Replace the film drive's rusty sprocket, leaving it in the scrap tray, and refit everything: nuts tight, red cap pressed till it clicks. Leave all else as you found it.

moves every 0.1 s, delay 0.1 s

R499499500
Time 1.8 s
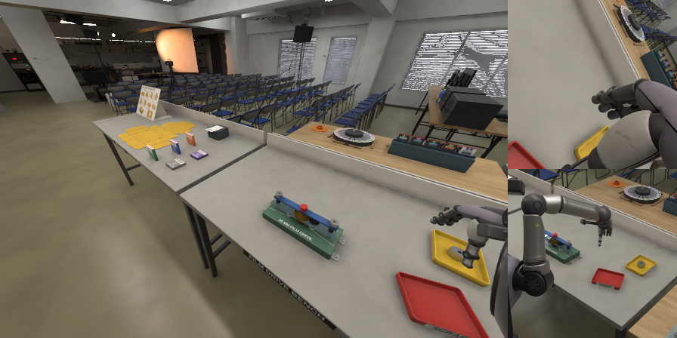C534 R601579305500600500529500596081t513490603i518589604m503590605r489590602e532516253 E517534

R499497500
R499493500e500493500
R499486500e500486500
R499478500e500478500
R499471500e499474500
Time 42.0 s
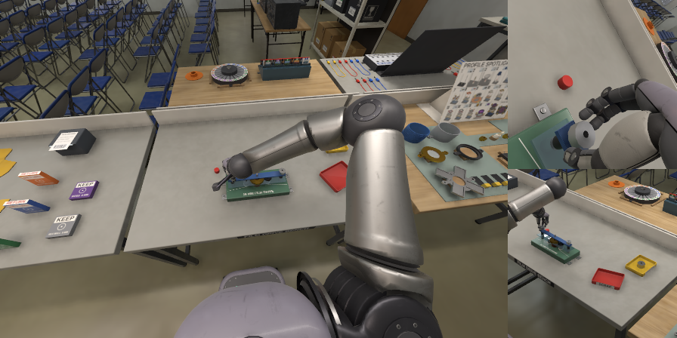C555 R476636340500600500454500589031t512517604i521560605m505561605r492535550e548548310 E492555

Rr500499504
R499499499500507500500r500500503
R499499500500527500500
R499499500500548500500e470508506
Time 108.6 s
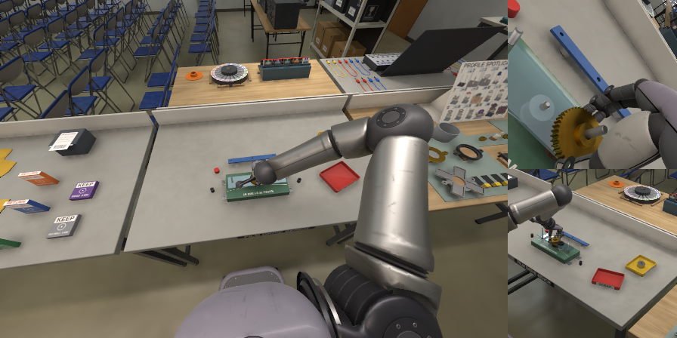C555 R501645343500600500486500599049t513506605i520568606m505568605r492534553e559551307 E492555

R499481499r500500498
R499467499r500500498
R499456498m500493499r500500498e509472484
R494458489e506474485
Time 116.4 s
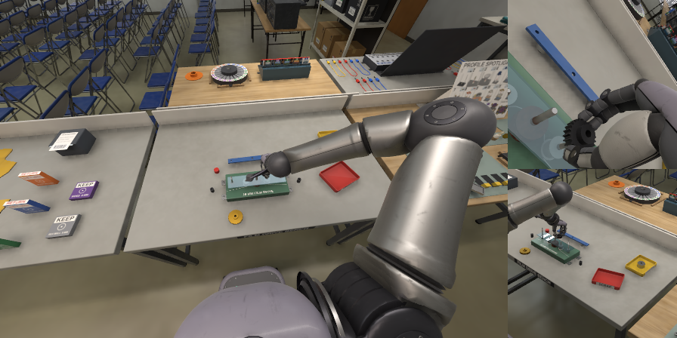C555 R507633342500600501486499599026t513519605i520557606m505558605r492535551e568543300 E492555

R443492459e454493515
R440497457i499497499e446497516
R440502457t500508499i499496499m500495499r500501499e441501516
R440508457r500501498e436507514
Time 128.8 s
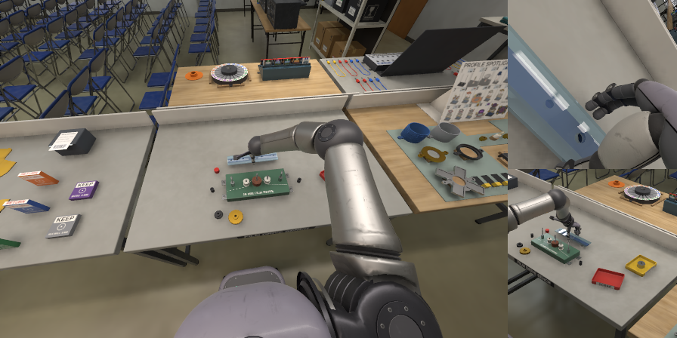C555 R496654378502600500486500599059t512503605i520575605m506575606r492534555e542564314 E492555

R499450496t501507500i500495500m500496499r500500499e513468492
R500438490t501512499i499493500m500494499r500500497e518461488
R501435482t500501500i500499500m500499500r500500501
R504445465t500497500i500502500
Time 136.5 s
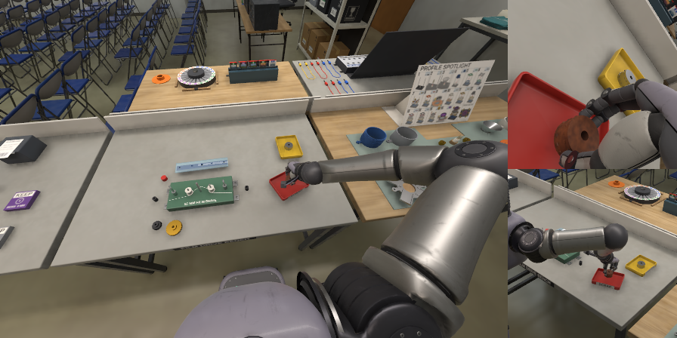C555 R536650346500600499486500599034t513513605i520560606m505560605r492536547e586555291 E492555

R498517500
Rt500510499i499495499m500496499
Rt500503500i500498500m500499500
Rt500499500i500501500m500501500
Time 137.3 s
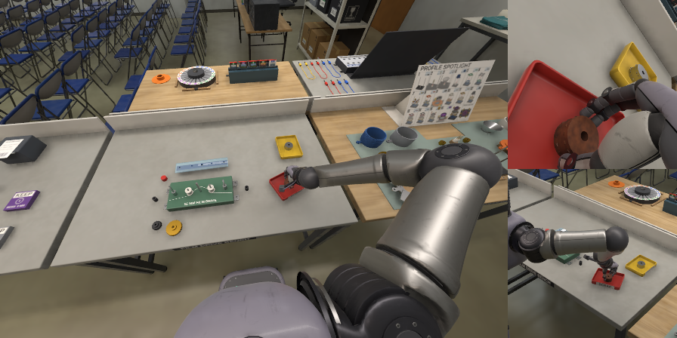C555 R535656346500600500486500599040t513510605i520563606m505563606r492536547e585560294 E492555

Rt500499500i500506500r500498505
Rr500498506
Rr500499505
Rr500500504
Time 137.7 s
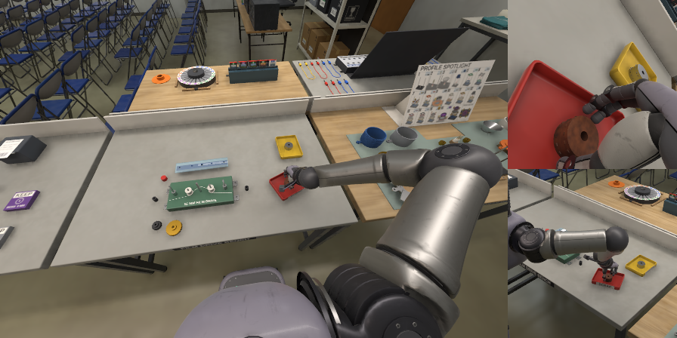C555 R535656346500600500486500599049t513508605i520569606m505569606r492534552e585560294 E492555

hold
hold
R499491499t500498500i500503500m500503500
R500483502501501499500
R502477518501506499500
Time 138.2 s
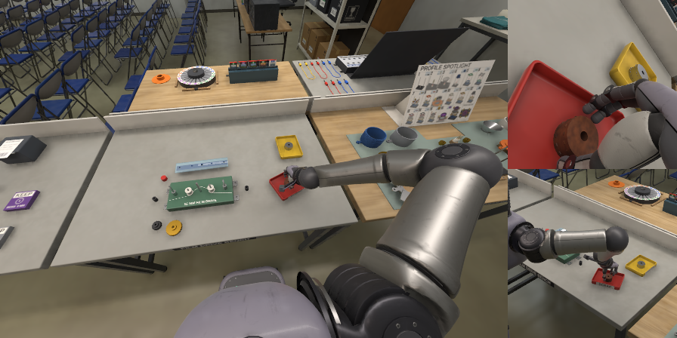C555 R535656346500600500486500599049t513508605i520570606m505570606r492534555e585559294 E492555

R505478537500512499500e484485510
R508483555500516500500
R509490565500519500500
R509494570500520500500
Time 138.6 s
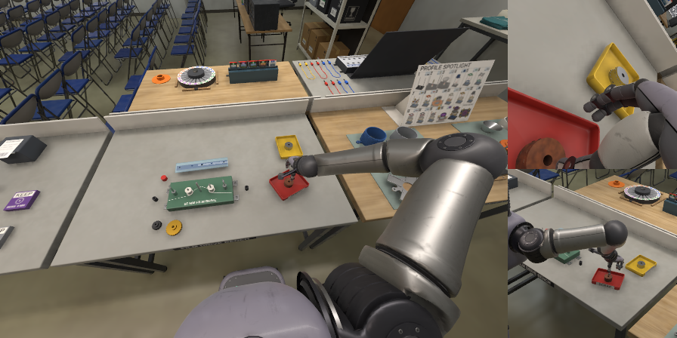C555 R537649356501600500496500600053t513507605i520572606m505572606r492534555e581555296 E492555

R509496572501520500500e455508531
R509497572501520500500e455517529
R509498571501520500500e456529527
R508500563501518500500
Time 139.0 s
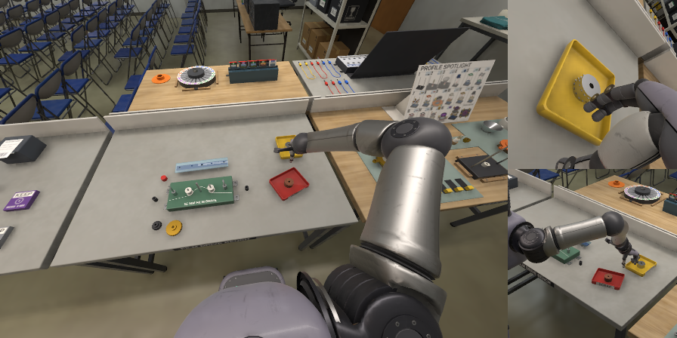C555 R541648379500600499519500598053t513507605i520572606m505572606r492534555e567556306 E492555

R506502552501515500500
R504502533501510500500
R502501516
hold
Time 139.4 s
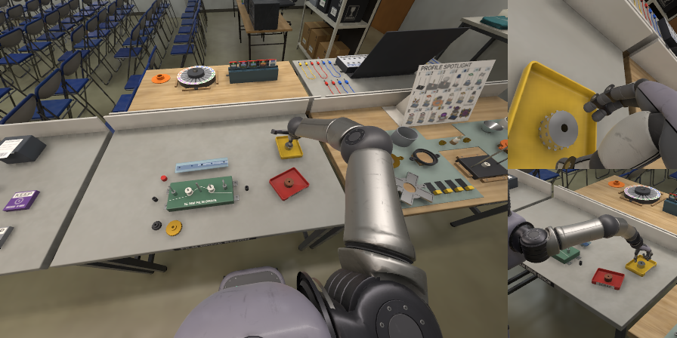C555 R543648397500600500536500593053t513507605i520572606m505572606r492534555e555567312 E492555

hold
hold
hold
R496508500
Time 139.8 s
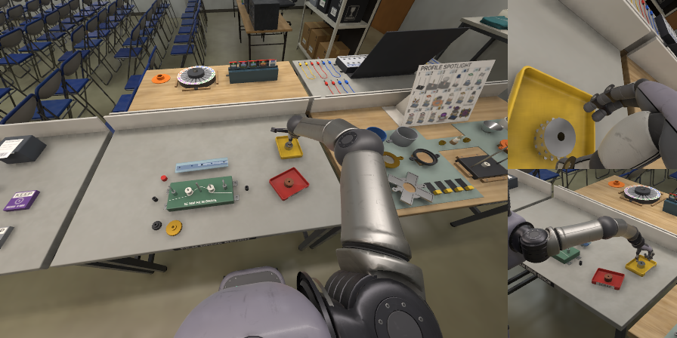C555 R543649399500600500538500593053t513507605i520572606m505572606r492534555e554569313 E492555

R494515501
R494520501
R496519501
R498513500
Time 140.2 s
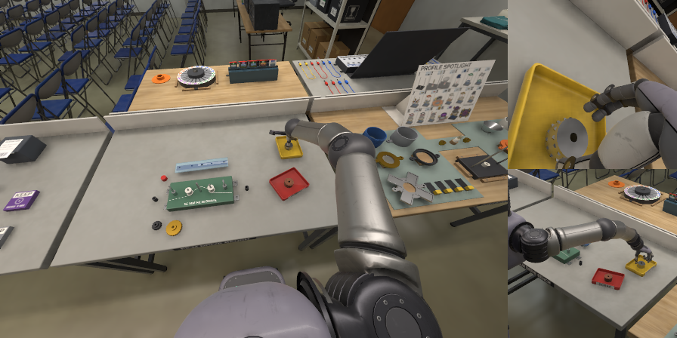C555 R542653399500600500538500593053t513507605i520572606m505572606r492534555e552572313 E492555

hold
R499501499
Rt500503500i499498500m500496500
Rt500504500m500495500
Rt500504500i500497500m500495500
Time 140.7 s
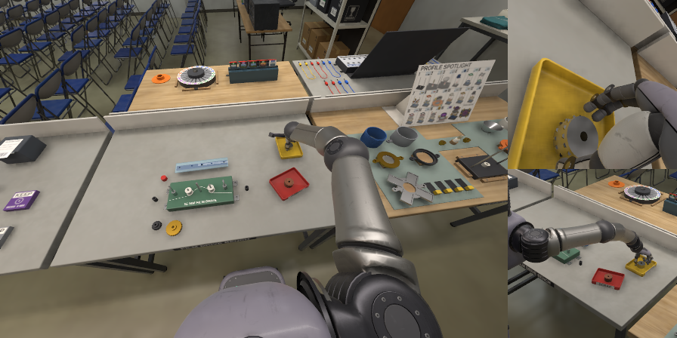C555 R542656399500600500538500593052t513507605i520572606m505572606r492534555e550575313 E492555

Rt500504500i500497500m500494500
Rt500504500m500494500
Rt500504500i500496500m500494500
R499499499t500504500i500495500m500494500
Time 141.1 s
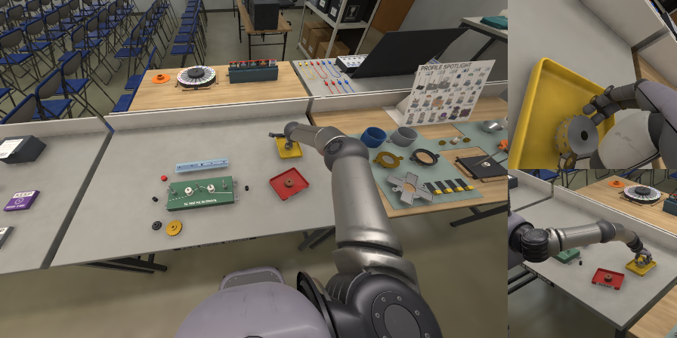C555 R542656399500600500538500593042t513512605i520569606m505564606r492534555e550575313 E492555

Rt500499500m500499500
Ri500494499
Ri500493499m500500499
hold
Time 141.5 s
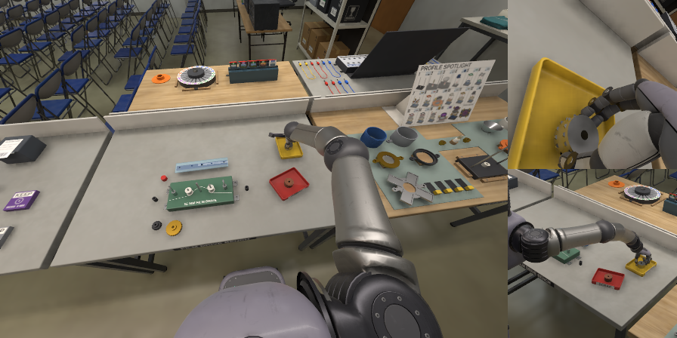C555 R542656399500600500538500593038t513512605i520563606m505562606r492534555e550575313 E492555

Rt500502499i500501500m500498499
Rt500507499i500499500m500497499
Rt500509499m500496499r500500497
Rt500506500
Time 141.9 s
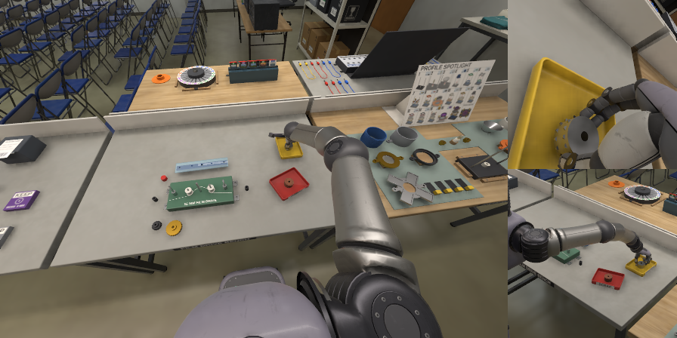C555 R542656399500600500538500593037t513512604i520561605m505561605r492534555e550575313 E492555

Rt500506499i499497499
Rt501507499i499496499m500495499r500500498
Rt501508499r500500498
Rt501509499m500495499r500500498
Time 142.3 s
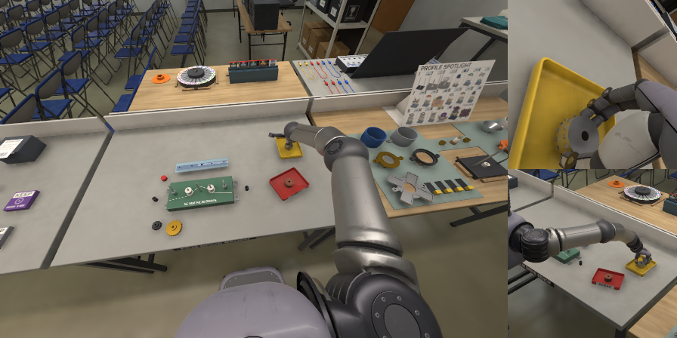C555 R542656399500600500538500593035t513513604i520560605m506561605r492534552e550575313 E492555

Ri500496499r500500498
Rt500510499r500500498
R499495499r500500498
R499488499m499495499r500501498
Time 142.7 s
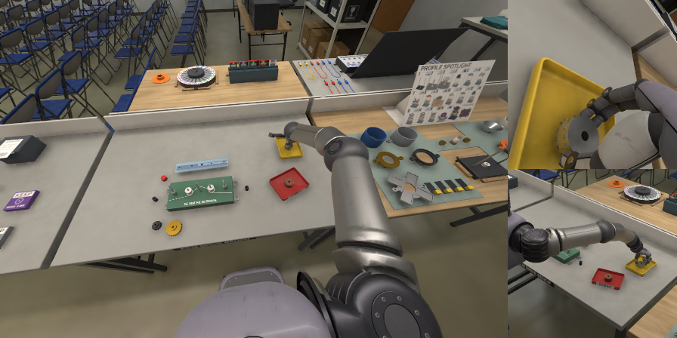C555 R542656399500600500538500593035t513513604i520560605m506560605r492534549e550575313 E492555

R499480499m499494499
R499472499t501510499i499495500
R497463495500498500500m500494498r500501499
R493452489500494500500t501512498i499495499
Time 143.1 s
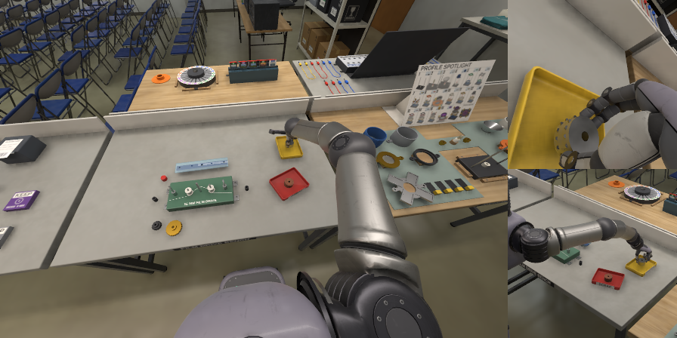C555 R542650399500600500538500593034t513513604i520560605m505560606r492535548e552572313 E492555

R485449478500490500500m500494498
R476452466500488500500
R469463454500487500500t500512498r500501500
R463473448500486500500
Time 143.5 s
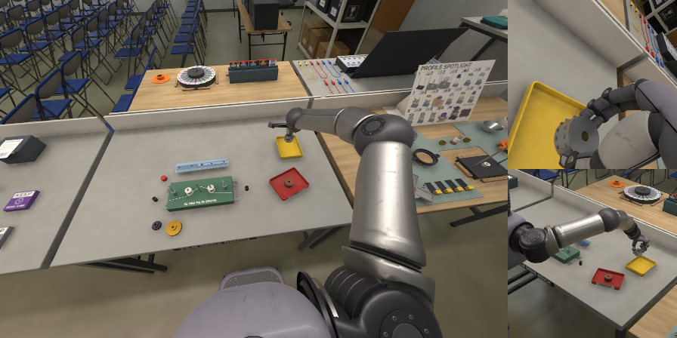C555 R537635392500600501528499596034t513513604i520560605m505560605r492536547e558557310 E492555

R461483443499486500500
R459490442499486500500
R459495441499486500500
R459498441500486500500
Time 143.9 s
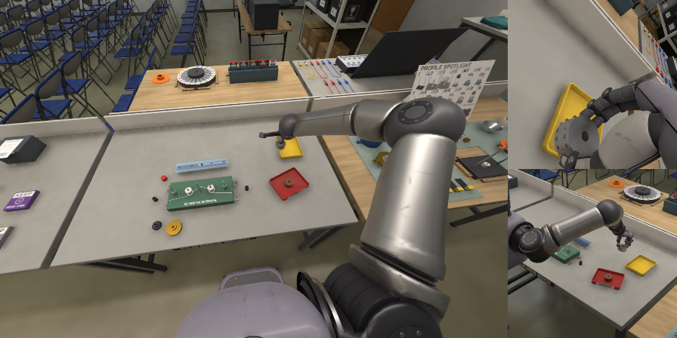C555 R525629375500600501512499599034t513513604i520560605m505560605r492537547e563545304 E492555

R459499441500486500500
R459500441500487500500e500491495
R460501443499487500500e497494498
R462502446499487500500e494497501
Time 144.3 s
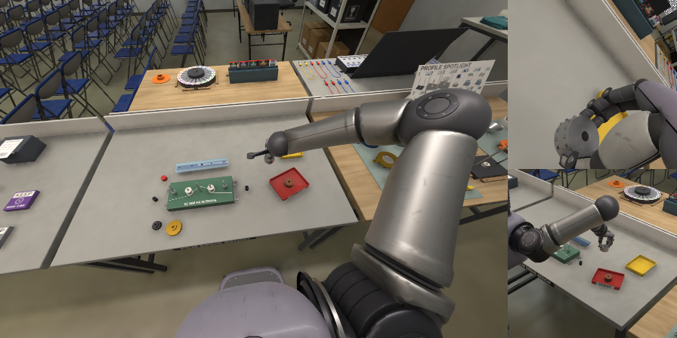C555 R512629356500600501497499600034t513513604i520560605m505560605r492537547e564540301 E492555

R470503457499490500500
R481502473
R491501488500497500500
hold
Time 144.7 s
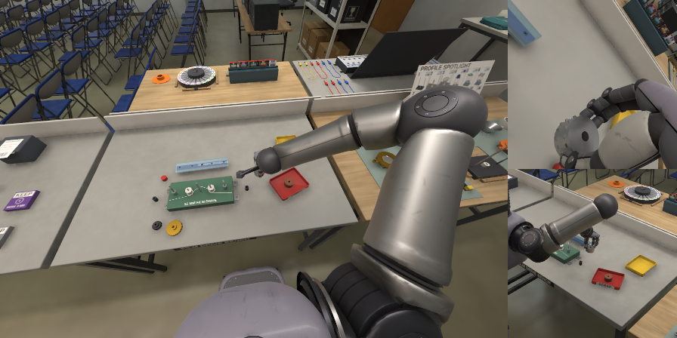C555 R503630343500600500487500599034t513513604i520560605m505560605r492537547e563540301 E492555

hold
hold
B500501500
B500507500
R499499499 B500519500
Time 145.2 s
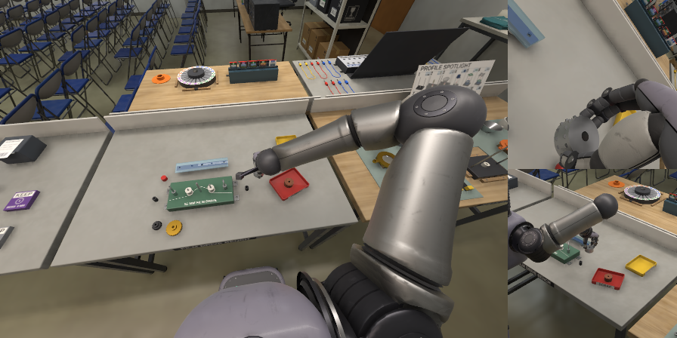C555 R502631342500600500486500599034t513513604i520560605m505560605r492537547e562540301 E492555

B499533500
B499546500
B499555500
B499560500
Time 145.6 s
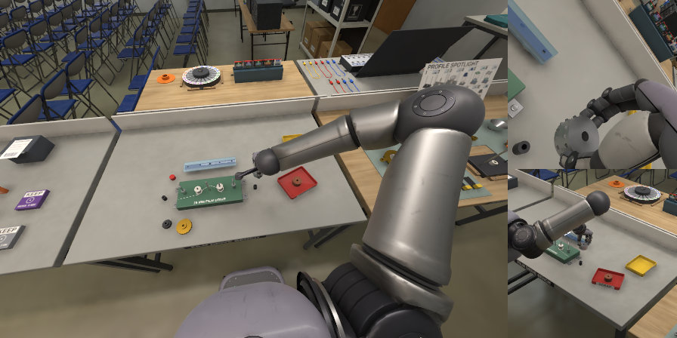C555 R501631342500600500486500599034t513513604i520560605m505560605r492537547e561539301 E492555

Rt499512498 B499561500
B499560500
B499556500
B499549500
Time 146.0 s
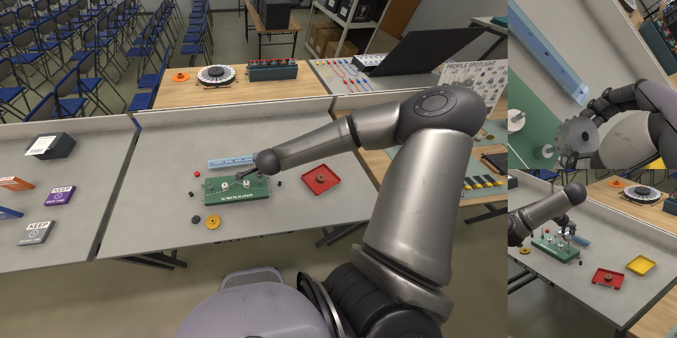C555 R502631342500600500486500599034t512513604i520560605m505560605r492537547e562540301 E492555

Rm500493497 B500538500
B500525500
B500511500
hold
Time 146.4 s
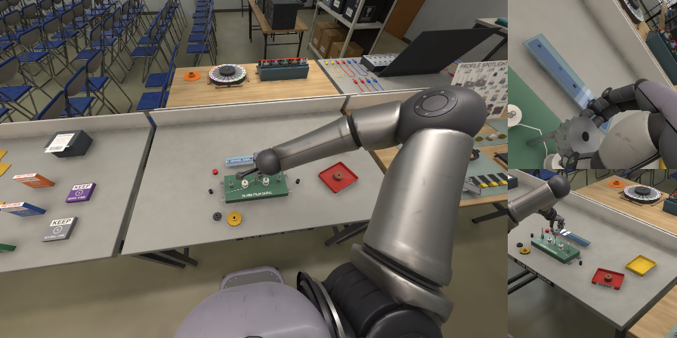C555 R503630342501600500486500599034t512513604i520560605m505560605r492537547e564540302 E492555

hold
hold
hold
hold
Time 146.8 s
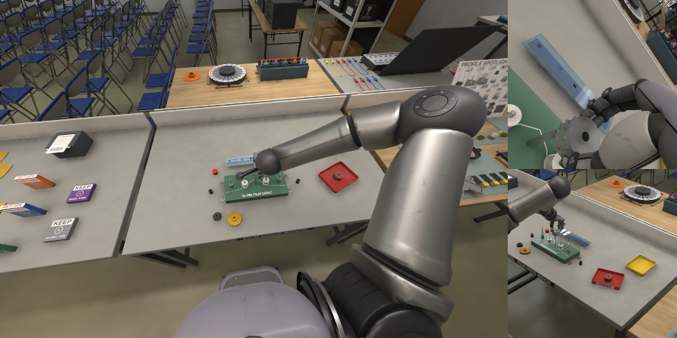C555 R502631342500600500486500599034t512513604i520560605m505560605r492537547e562540301 E492555

hold
Rt501512498m500493498
hold
hold
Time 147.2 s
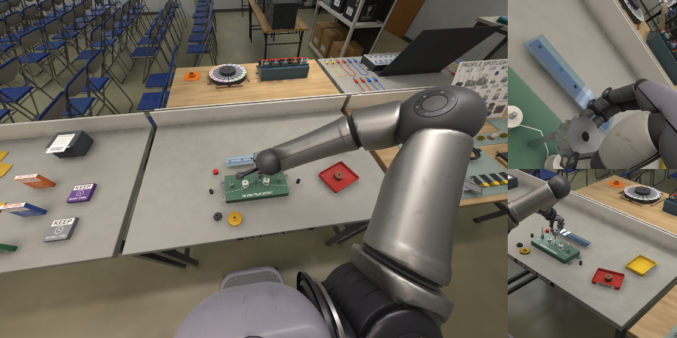C555 R502631342500600500486500599034t512513604i520560605m505560605r492537547e562540301 E492555

R493500499
R489502498
R489502498
hold
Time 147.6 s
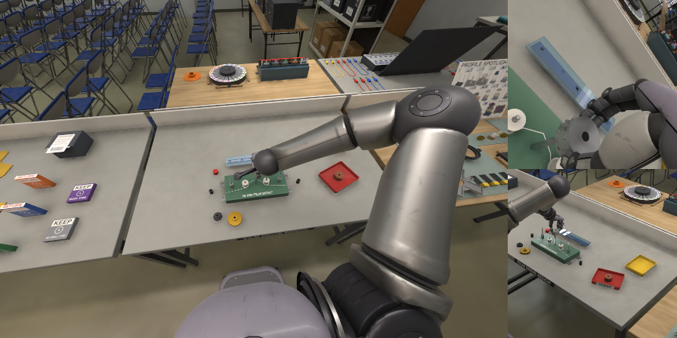C555 R500631342500600500486500599034t512513604i520560605m505560605r492537547e561540302 E492555

hold
hold
hold
R499500499499500500500t502512498
R499502500
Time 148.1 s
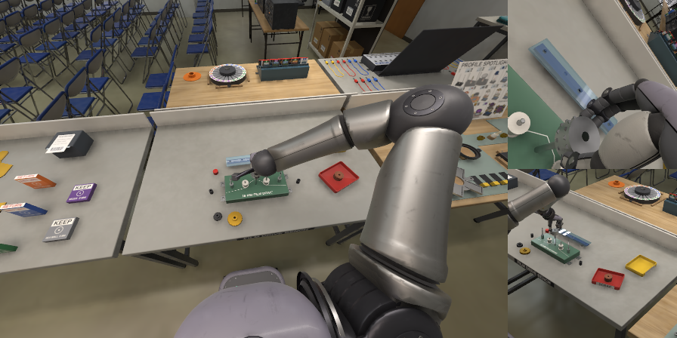C555 R500631342500600500486500599034t512513604i520560605m505560605r492537547e560540303 E492555

R499505500
R500508499
hold
R499503499
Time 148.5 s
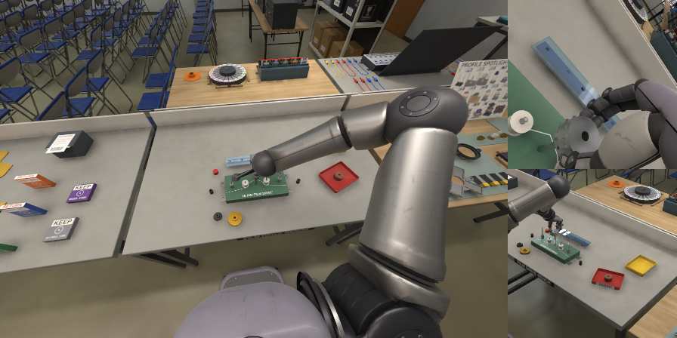C555 R500633342500600499486501599034t513513604i520560605m505560605r492537547e559541303 E492555

R499501499
hold
hold
hold
R499510499
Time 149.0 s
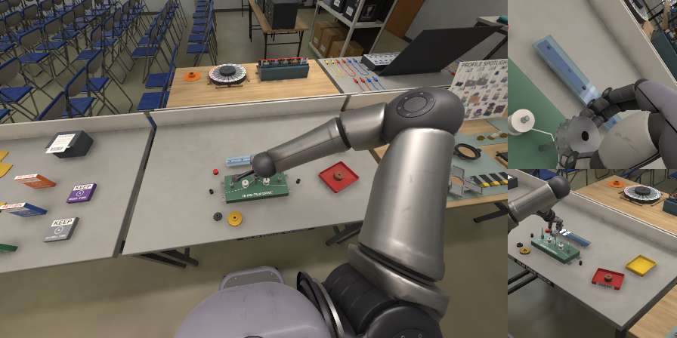C555 R500634342500600500486501599034t513513604i520560605m505560605r492537547e559541304 E492555

R499521499
R499532499
R499536499
R499533499
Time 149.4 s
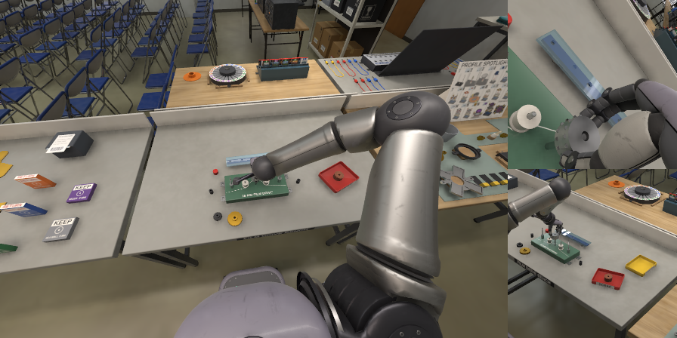C555 R500639342500600499486501599034t513513604i520560605m505560605r492537547e558545306 E492555

R499527499e498524509
R499517499e499518506
R499509499t500509499i500496499m500495499e501510503
Rt500503500i500499500m500498500e500503501
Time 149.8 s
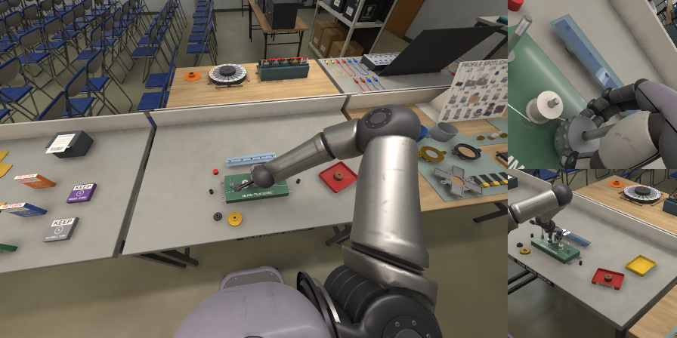C555 R500649342500600499486501599034t513513604i520560605m505560605r492537547e556553309 E492555

Rt500499500i500501500m500501500
Rt500498500i500502500m500502500
Rt500497500i500504500m500503500
Rt500496500i500504500m500504500
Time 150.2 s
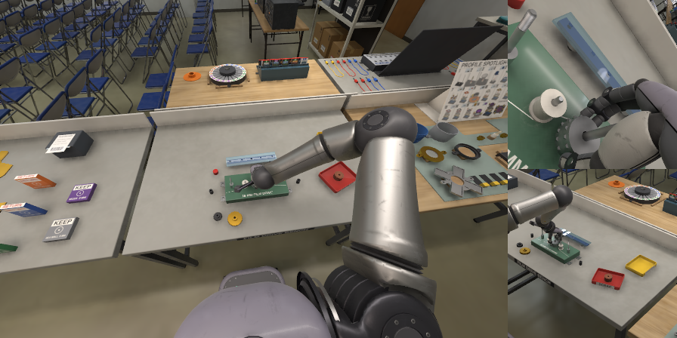C555 R500650342500600500486500599038t513511604i520561605m505562605r492537547e556553309 E492555

Rt500496500i500507500m500507500r500498503
Rt500499500r500497505
Ri500504500r500498506
Rr500499505
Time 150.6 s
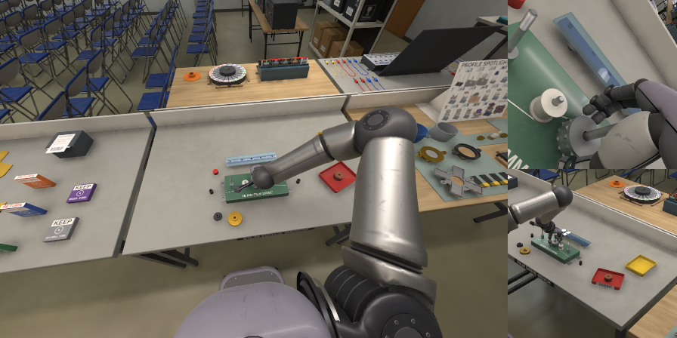C555 R500650342500600499486501599048t513508604i520568605m505569605r492534551e556553309 E492555

Rr500500504
hold
hold
R499490499t500492500i500509500m500508500
R499479500
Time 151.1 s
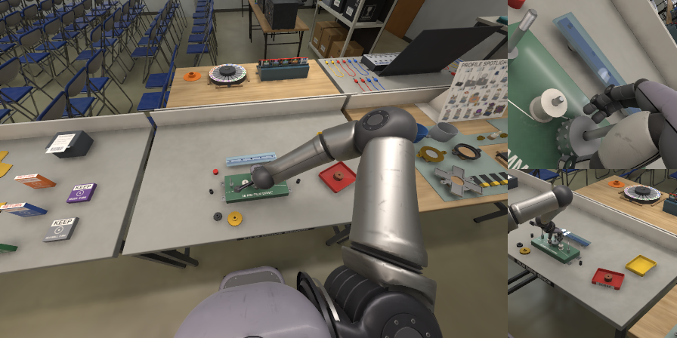C555 R500650342500600499486501599048t513509604i520569605m505569605r492534555e556553309 E492555

R499463502i500507500
R499451507
R497446518
R495448531500499501500e501471485
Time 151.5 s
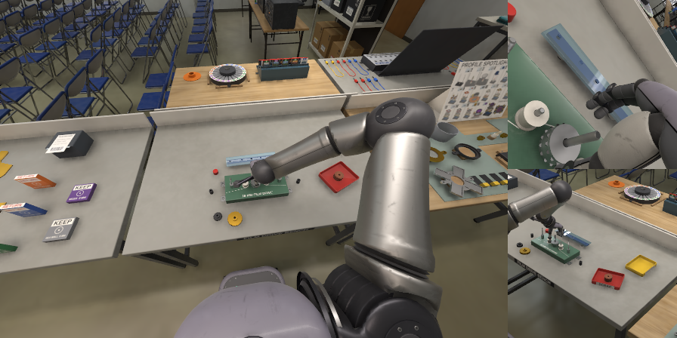C555 R500641343500600500486500599063t512501604i520577605m505577605r492534555e557546306 E492555

R492460546e493484494
R491476557e485499504
R491498562e477514514
R491517560501499500500e473527520
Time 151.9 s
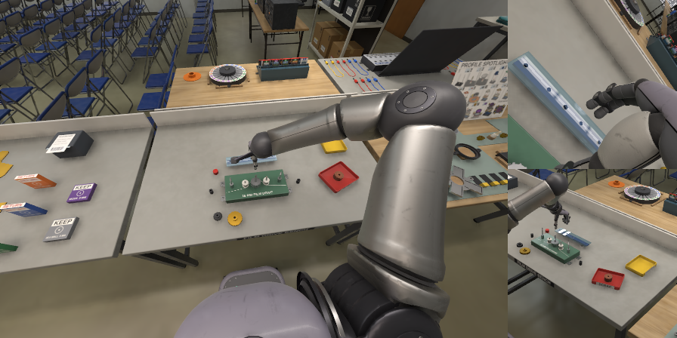C555 R498627356499600499485501599064t512501604i520578605m505577605r492534555e556539304 E492555

R492536549e474537522
R494549535
R496553521
R498548510
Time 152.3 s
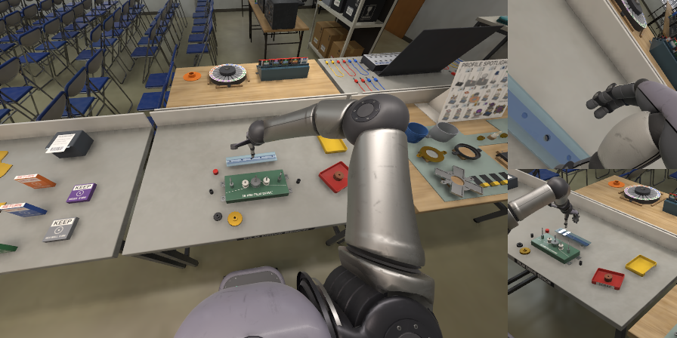C555 R495635373499600499485501599064t512501604i520578605m505577605r492534555e548549310 E492555

R499533504
hold
hold
hold
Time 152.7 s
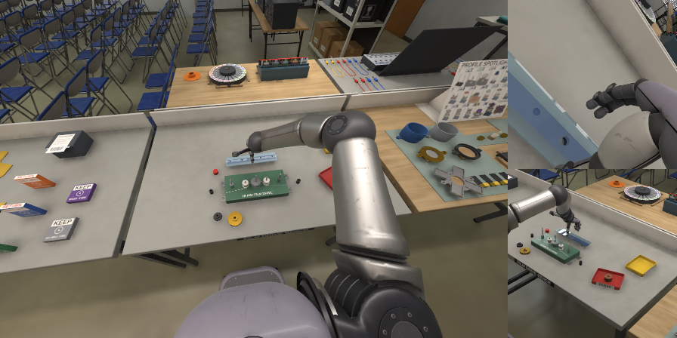C555 R495648376499600500484500599064t512501604i520578605m505577605r492534555e543558313 E492555

hold
hold
R500507498
R500514498
R500518499500500499500
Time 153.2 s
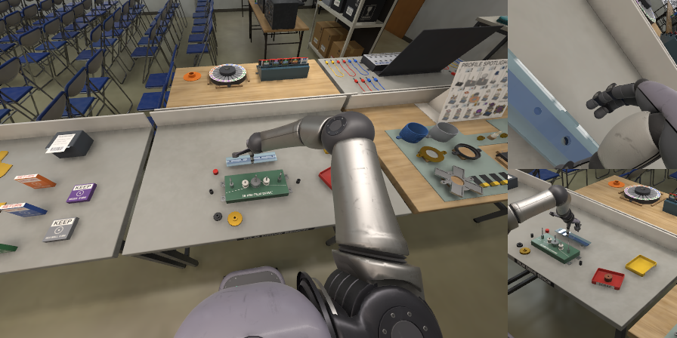C555 R495649376499600500484500599064t512501604i520578605m505577605r492534555e543559313 E492555

R499516499
R499511499
hold
hold
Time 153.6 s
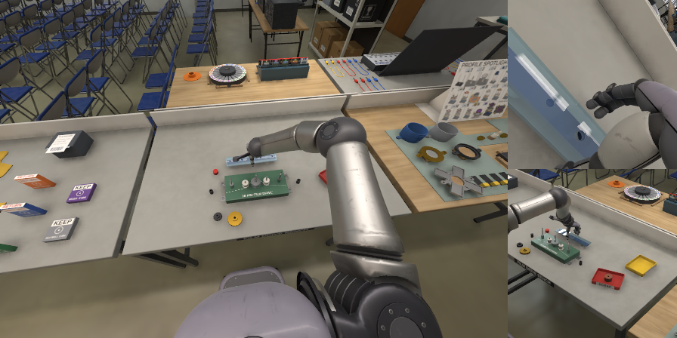C555 R495654376500600500484500599064t512501604i520578605m505577605r492534555e542562314 E492555

Rt500505500i500495500m500496500
Rm500495500
Rt500505500i500494500m500495500
Rt500505500i500495500m500495500
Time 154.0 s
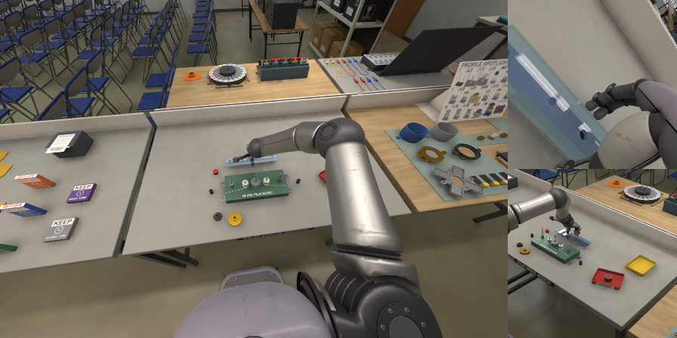C555 R495655376500600500484500599058t513504604i520574605m505574605r492534555e542563314 E492555

Rt500505500i500495500m500495500
Rt500505500i500495500m500495500
Rt500501500i500499500m501500500
Rt500505500i500498500m500499500
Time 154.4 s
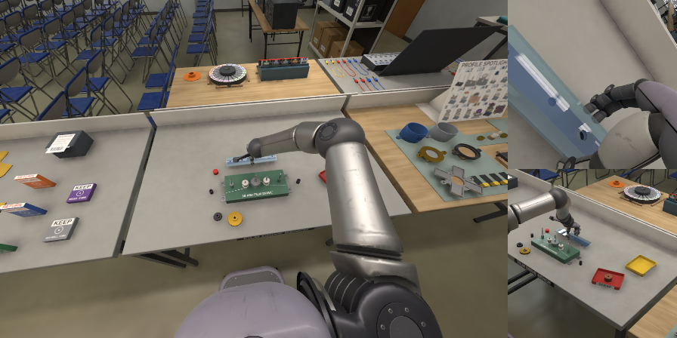C555 R495655376500600500484500599050t513508604i520569605m505570605r492534555e542563314 E492555

Rt501511500i499496500m500496500r500500498
Rt501514499i499494500m500494499
Rr500500497
Rt501513498i500492499m500493498
Rr500500498
Rr500500498
Rt500514499r500500498
hold
Ri499494500r500500498
R499493499
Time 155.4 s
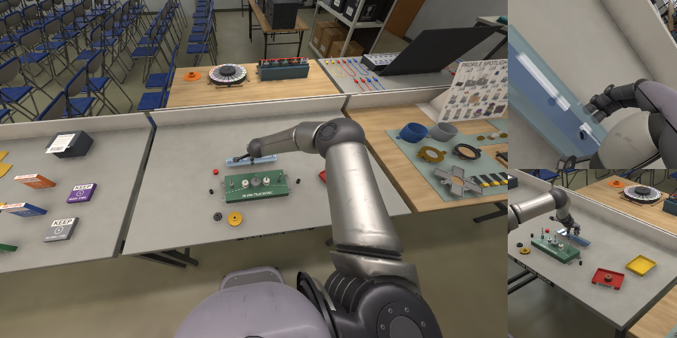C555 R495655376500600500484500599048t513508604i520568605m505569605r492534550e542563314 E492555

R499482499
R500468497t501514499r500501498
R500454494
R502448485e518463488
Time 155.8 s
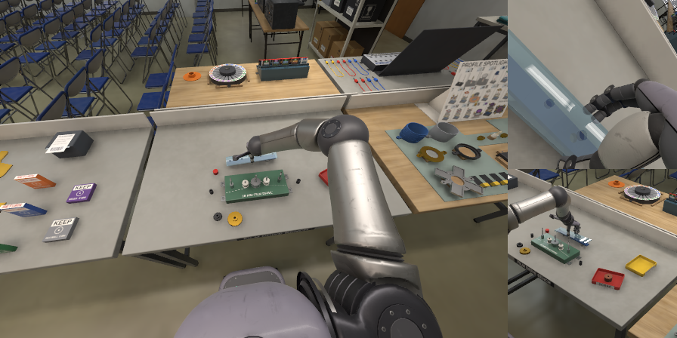C555 R495651376500600500484500599048t513509605i520569605m505569605r492534549e543559313 E492555

R503448473
R505457459i500493499m499494499r500501499
R507470447
R508484440500501500500
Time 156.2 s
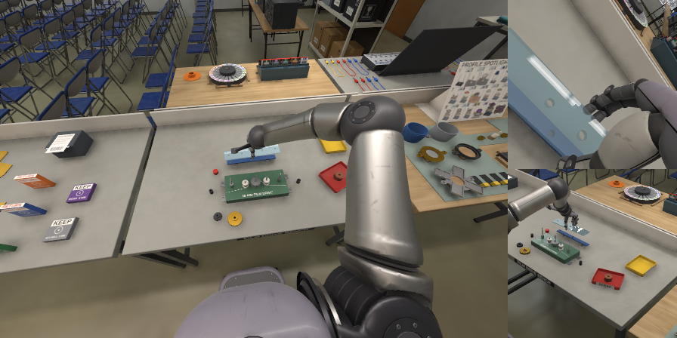C555 R496635369500600500484500599048t513509605i520569605m505569605r492535547e549547309 E492555

R509495437e525485486
R508503443e521493490
R506510453e515501496
R503512467e509504499
